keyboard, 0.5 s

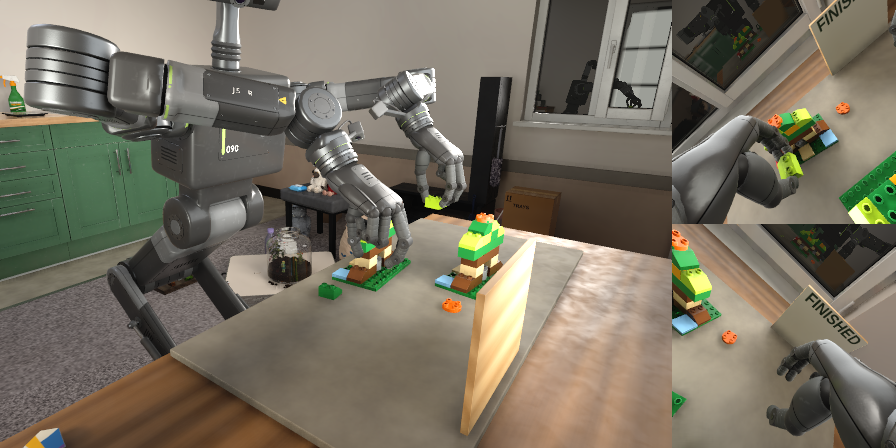R 61 247 615, 0 100 0, 85 0 -53, 41, tips 15 19 124, 23 74 125, 6 75 125, -10 40 66, -21 39 59. L 199 218 837, 0 100 0, -75 1 66, 26, tips 14 -26 124, 23 -67 125, 6 -67 125, -10 -42 56, -22 -41 51. Base. Camera 1117, 0 31 95, 100 -1 0

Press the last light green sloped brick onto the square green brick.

R> a4 f31 s5 L> a95 f6 s11 q7 x15
